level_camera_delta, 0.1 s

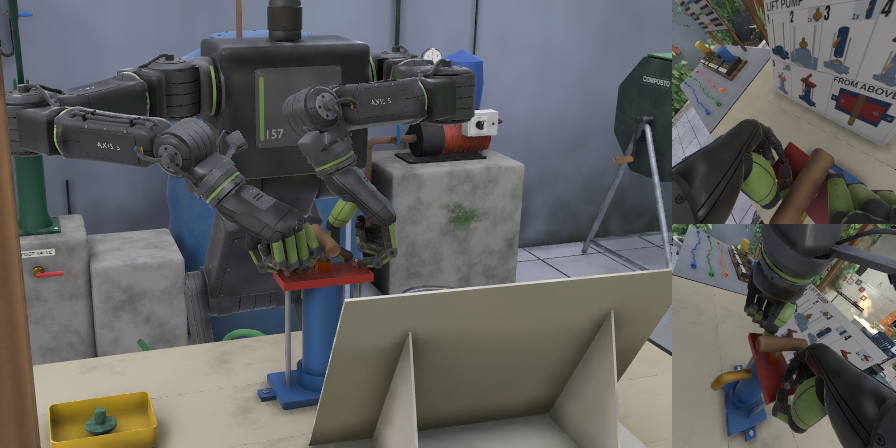R -58 433 1118, 19 98 6, 91 -15 -38, 3, tips 18 34 106, 18 60 108, 6 43 74, -10 40 66, -22 39 59. L 33 430 1151, -19 98 -6, -98 -18 12, 3, tips 17 -34 106, 18 -60 108, 6 -43 74, -10 -40 66, -22 -39 60. Base. Camera 612, 0 30 95, 100 -1 0

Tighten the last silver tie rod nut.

R501502501500500500501t500498500i500499499m500500500r500500499l500500500 L500500501501498500499t500501500i500501500m500500500r500500500l500500500
